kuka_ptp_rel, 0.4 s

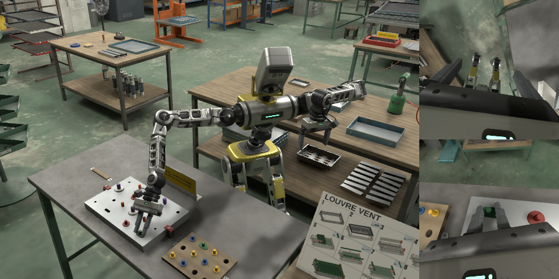R joints 32 99 -66 84 -133 21 71, 389 -710 55, 57 -48 -67, -65 -76 0, 24. L joints 124 18 -95 88 122 -97 71, 402 34 312, 0 0 -100, 0 -100 0, 110. Torso joints 404. Base. Camera 1430 -791 1051, -82 29 -50, 34 94 0

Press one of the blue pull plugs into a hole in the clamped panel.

R: PTP_REL {A1 -0.33, A2 1.89, A3 4.28, A4 1.90, A5 6.91, A6 3.42, A7 -6.88}
R: GRIP(34.4)
